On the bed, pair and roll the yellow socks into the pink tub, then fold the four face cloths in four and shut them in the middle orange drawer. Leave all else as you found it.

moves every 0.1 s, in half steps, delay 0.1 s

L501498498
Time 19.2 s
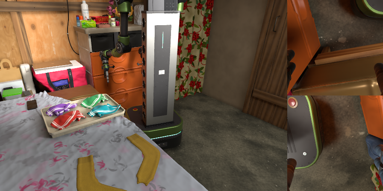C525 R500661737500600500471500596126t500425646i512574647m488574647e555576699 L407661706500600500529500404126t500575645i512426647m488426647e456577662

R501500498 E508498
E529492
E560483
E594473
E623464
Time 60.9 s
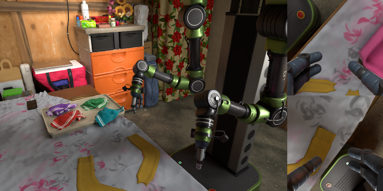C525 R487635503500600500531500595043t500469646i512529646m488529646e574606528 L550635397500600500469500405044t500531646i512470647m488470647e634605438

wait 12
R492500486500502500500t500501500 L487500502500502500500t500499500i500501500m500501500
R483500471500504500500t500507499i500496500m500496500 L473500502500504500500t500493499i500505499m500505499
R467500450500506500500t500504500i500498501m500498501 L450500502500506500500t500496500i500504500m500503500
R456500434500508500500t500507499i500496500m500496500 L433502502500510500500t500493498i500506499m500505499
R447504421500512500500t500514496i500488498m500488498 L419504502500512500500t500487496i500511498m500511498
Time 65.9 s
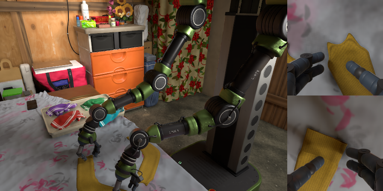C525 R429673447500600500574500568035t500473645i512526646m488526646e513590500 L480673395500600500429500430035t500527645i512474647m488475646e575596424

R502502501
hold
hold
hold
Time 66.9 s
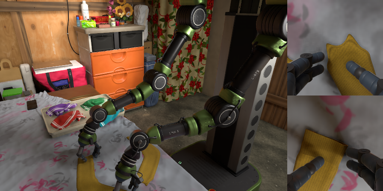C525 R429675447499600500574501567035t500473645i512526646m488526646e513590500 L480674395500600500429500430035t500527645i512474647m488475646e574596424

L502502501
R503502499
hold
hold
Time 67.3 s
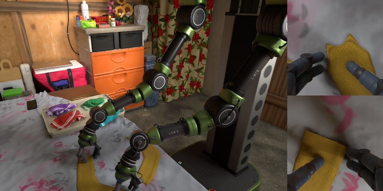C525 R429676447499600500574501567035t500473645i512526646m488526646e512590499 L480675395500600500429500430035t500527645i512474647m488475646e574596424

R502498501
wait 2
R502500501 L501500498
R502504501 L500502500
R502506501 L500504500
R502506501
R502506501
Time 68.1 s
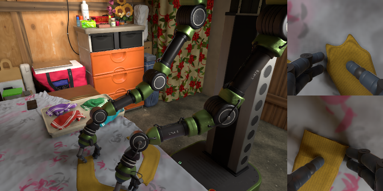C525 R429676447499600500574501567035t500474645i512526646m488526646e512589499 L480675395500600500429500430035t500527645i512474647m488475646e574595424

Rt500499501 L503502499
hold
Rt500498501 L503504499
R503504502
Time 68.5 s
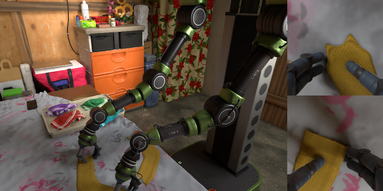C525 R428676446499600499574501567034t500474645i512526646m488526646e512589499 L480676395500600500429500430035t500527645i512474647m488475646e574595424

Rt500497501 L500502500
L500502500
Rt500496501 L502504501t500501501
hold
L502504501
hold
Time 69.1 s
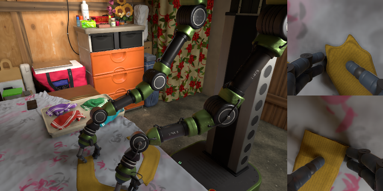C525 R429676447499600499574501567035t500474645i512526646m488526646e512589499 L480676395499600500429499430035t500526645i512474647m488475646e574595424

hold
Rt500496501
Lt500502501
Rt500496502
Lt500503501
Rt500495502
hold
R503504502t500505500i500495500m500495500 Lt500496500i500505500m500504500
Lt500495500
R502502501t500506500 Li500506500
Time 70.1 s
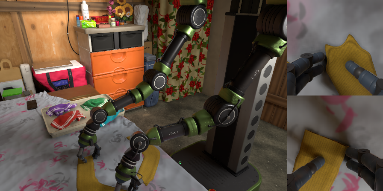C525 R428676446499600499574502567031t500475646i512523647m488523647e512589499 L479676395499600500429499430031t500525646i512477647m488477646e573595424

R503504502t500501499i500495500m500495500 L503502502t500495500i500506500m500504500
Ri500495500m500495500 Lt500500499i500506500m500504501
Ri500495500 L505504503t500501500i500506500
Ri500495500m500495500 Li500506500m500505500
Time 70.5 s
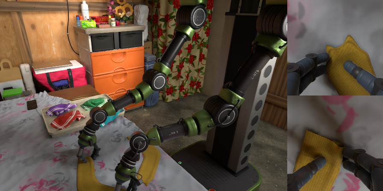C525 R428676446499600499574501567025t500476645i512518647m488518646e512589499 L479676395499600500429499430025t500524645i512483647m488481647e574595424

Rt500499500i500495500m500495500 Li500506500m500506500
R503504502i500495500m500495500 Li500506500m500506500
Ri500495500m500495500 Li500506500m500505500
Ri500495500m500495500 Li500506499m500506499
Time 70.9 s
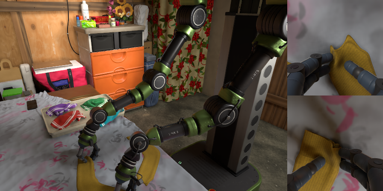C525 R428676446499600499574501567020t500475645i512513647m488513647e512589499 L479676395499600500429499430019t500524645i512490647m488487647e574595424

R503504502t500499501i500495500m500495500 L502506501i500506499m500506499
Ri500495500m500495500 Li500506500m500505500
Ri500495500m500495500 L503504502i500505500m500505500
Ri500495500m500495500 L503504502i500505500m500504500
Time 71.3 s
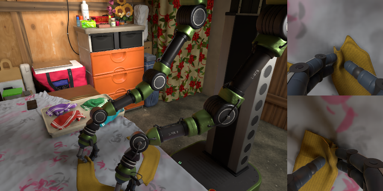C525 R428676446499600499574501567015t500475645i512507647m488508647e512589499 L479676395499600500429499430012t500524645i512496647m488492647e573595424

Ri500495500m500495500 Lm500505500
Ri500495500m500495500 Lm500505500
Rt500504499i500496498m500497498 Lm500505500
Rt500516495i500489494m500489494 Lt500494499i500504498m500504498
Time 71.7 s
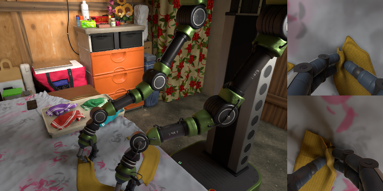C525 R428676446499600499574501567009t500476645i512502647m488502647e512589499 L479676395499600500429499430008t500524645i512499647m488498647e573595424

Rt500526490i500482490m500483490 Lt500483494i500512494m500510494
Rt500526488i500482490m500482490 Lt500473488i500519489m500517489
R503502502 Lt500474488i500518489m500517490
R503504502 Lt500477489
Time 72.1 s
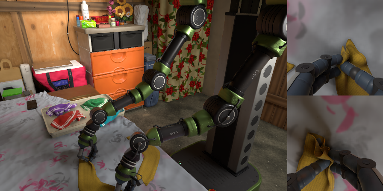C525 R428677446499600500574501567000t500484643i512497644m488497643e512589499 L479676395499600500429500430000t500517643i512504644m488503643e573595424

Rt500521490 Lm500514492
R503504502 L502504501
hold
hold
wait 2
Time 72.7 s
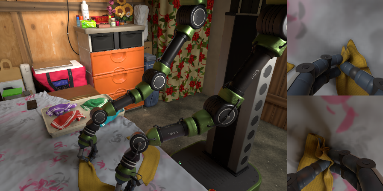C525 R428677446499600499574501567000t500484643i512497644m488497643e512589499 L479676395499600500429500430000t500517643i512504644m488503643e573595424

R503506502
hold
hold
R505504503
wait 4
R503506502
hold
hold
hold
R505504503
hold
hold
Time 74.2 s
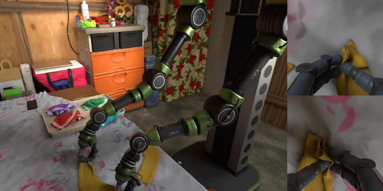C525 R428677446499600499574501567000t500484643i512497644m488497643e512589499 L479677395499600500429500430000t500517643i512504644m488503643e573595424

hold
R502492501501500498500 L502490501
R500480500499500497500 L500478500501502498500
R498460499498500496500 L497458498
R495440497498500496500 L496442495
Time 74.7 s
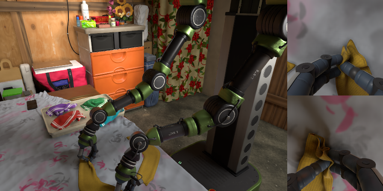C525 R428675446500600499574501567000t500484643i512497644m488497643e512590499 L479675395500600500428500430000t500517643i512504644m488503643e574595424

R497428498497500493500 L496428495500502500500
R498422499495500492500 L499422497500504500500
R506422506494502491500 L503422502498508499500
R518424513491504492500 L509426508498510499500
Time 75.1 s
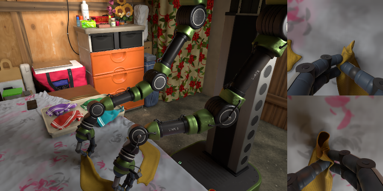C525 R428664446503600497574500567000t500484643i512497644m488497643e513591501 L479664394500600500427500431000t500517643i512504644m488503643e576596424

R531430521491506492500 L515432514497512498500
R543438529492506493500 L521438520497512498500
R554448535492506493500 L526448523499512497500
R558454540494504494500t500521490 L529456525499512497500
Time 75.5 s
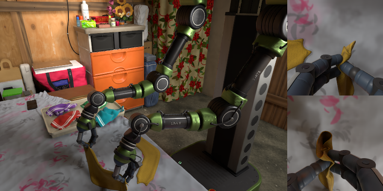C525 R433653449507599492576500565000t500484643i512497644m488496643e520596506 L481653396501600498423500436000t500517643i512504644m488503643e580598426

R561460542494504494500 L529462525499510497500
R563464543494504494500 L531466526498510499500
R566470542494504494500i500485491 L532468524498508499500
R566472542494504494500 L534472525498508499500
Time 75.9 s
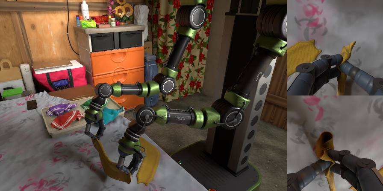C525 R442647456509599488577500563000t500484643i512497644m488497643e529601512 L485647400502600498419500441000t500517643i512504644m488503643e584600427

R567474543494504494500 L534474525498508499500
R567478543494504494500 L536478526498510499500
R569482544494504494500 L536482526499510497500
R569484544494504494500 L536484526499510497500
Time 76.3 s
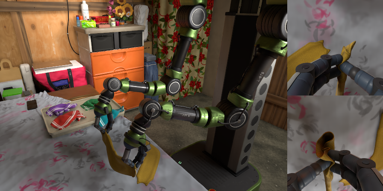C525 R453643463512598485579500561000t500484643i512497644m488497643e539604518 L491643405502600497417500445000t500517643i512504644m488503643e589602429

R571488545494504494500 L538488526499510497500
R571492545494506494500 L538492526498510499500
R572496544494506494500 L541496525498510499500
R570498543494506494500 L541498525498510499500
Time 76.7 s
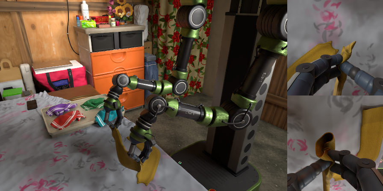C525 R464641470514597481581500559000t500484643i512497644m488497643e550606523 L497641409503600496414500450000t500516643i512504644m488503643e595604430

R571498541494506494500 L542500523498510499500
R573498542 L541500525498510499500
R572498544495506497500 L543500526498510499500
R573500542495506497500 L543500526497510498500
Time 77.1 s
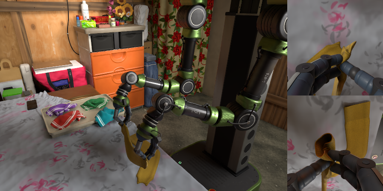C525 R475641477516596478582499557000t500484643i512497644m488497643e562607528 L503641413503600494411500454000t500516643i512504644m488503643e602605432

R573500542493506496500 L543500526498510499500
R574500540496506495500 L544500524498510499500
R574500540496504495500 L544500524498510499500
R572500539495504497500 L544500524498510499500
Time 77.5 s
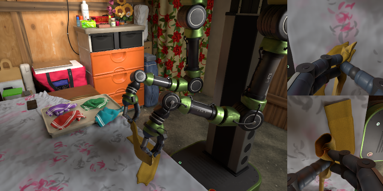C525 R487641484517595474584500554000t500484643i512497644m488497643e575605531 L510641417503600493409500460000t500516643i512504644m488503643e609606433

R571502541495504497500 L544502524498510499500
R557502533495504497500 L541502525498510499500
R537500520 L531502519
R518500509
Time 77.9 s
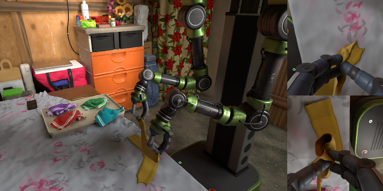C525 R497642490518594471586500552000t500484643i512497644m488497643e586603532 L517642421504600492406500465000t500516643i512504644m488503643e615607433

hold
hold
hold
hold
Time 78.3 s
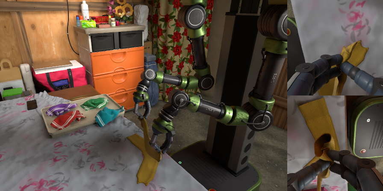C525 R498642491518594470586499552000t500484643i512497644m488497643e587603532 L518642422504600491406501466000t500516643i512504644m488503643e616607433

hold
hold
hold
hold
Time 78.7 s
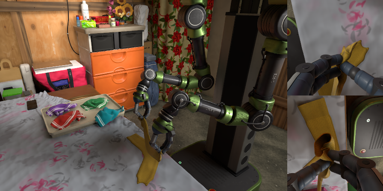C525 R498642491518594471586499552000t500484643i512497644m488497643e587603532 L518642422504600491406501466000t500516643i512504644m488503643e616607433

hold
hold
B497500500
B487500500
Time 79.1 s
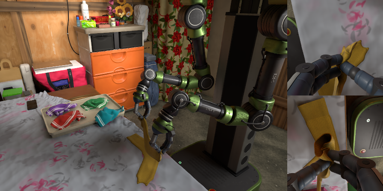C525 R498642491518594471586499552000t500484643i512497644m488496643e587603532 L518642422504600492406501466000t500516643i512504644m488503643e616607433

B475500500
B469500500
B475500500
hold
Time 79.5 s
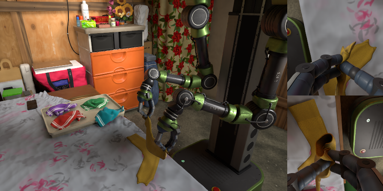C525 R507641497518594470586500552000t500484643i512497644m488496643e597603538 L527641427503600491406500466000t500516643i512504644m488503643e626607439

hold
hold
hold
hold
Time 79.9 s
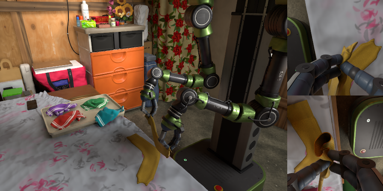C525 R507642497519594471586499552000t500484643i512497644m488496643e596603538 L527642428504600492406501466000t500516643i512504644m488503643e625607439

hold
hold
hold
hold
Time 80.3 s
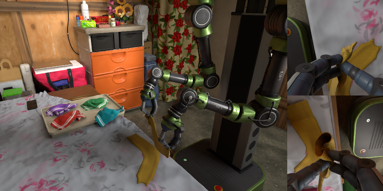C525 R508642497518594471586499552000t500484643i512497644m488496643e597603538 L527642428504600491406501466000t500516643i512504644m488503643e626607439

hold
hold
hold
hold
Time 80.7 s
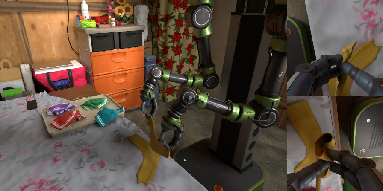C525 R508642497518594471586499552000t500484643i512497644m488496643e597603538 L527642428504600491406501466000t500516643i512504644m488503643e626607439

hold
hold
hold
hold
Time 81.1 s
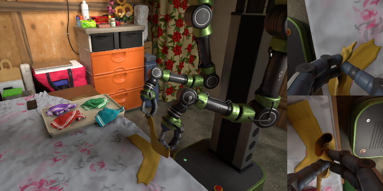C525 R508642497518594471586499552000t500484643i512497644m488496643e597603538 L527642428504600491406501466000t500516643i512504644m488503643e626607439

hold
hold
hold
hold
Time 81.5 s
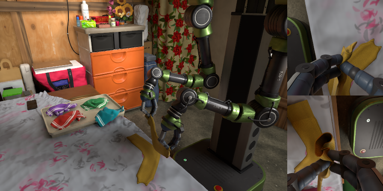C525 R508642497518594471586499552000t500484643i512497644m488496643e597603538 L527642428504600491406501466000t500516643i512504644m488503643e626607439

hold
hold
hold
hold
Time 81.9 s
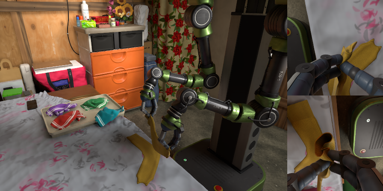C525 R508642497518594471586499552000t500484643i512497644m488497643e597603538 L527642428504600491406501466000t500516643i512504644m488503643e626607439

R502504501 L498504499
R500508500502498501500 L495508497
R501514498503498502500 L490516494
R498518496504496505500 L486520492
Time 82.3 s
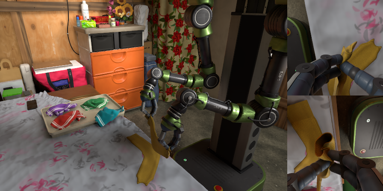C525 R508643497518594471585499552000t500484643i512497644m488497643e596603538 L527643428504600491406501466000t500516643i512504644m488503643e625607439

R496524495504496505500 L483524490499502502500
R494526494504496505500 L479526488
R492526493505496503500 L478526486501502503500
R490526494 L475526487
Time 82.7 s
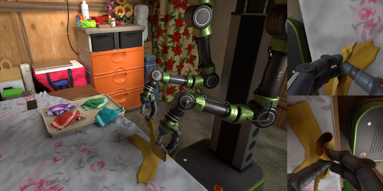C525 R507646496517595474584500554000t500484643i512497644m488497643e596603539 L524647426503600491406500466000t500516643i512504644m488503643e623607439

R484524495 L474526489
R477522495501502503500 L472524492
R473522495 L473522495
R473522495m500485492 L473522495
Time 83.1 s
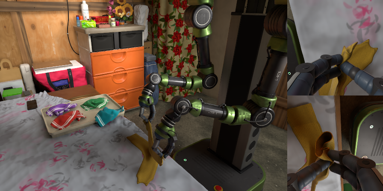C525 R504651495516596475584500554000t500484643i512497644m488497643e593604538 L519651424503600492406500467000t500516643i512504644m488503643e619607439

R471524494500504500500 L471522494
R473524495498504499500 L473524495
R474526496497504498500 L473526495
R474526496496504500500 L473526495
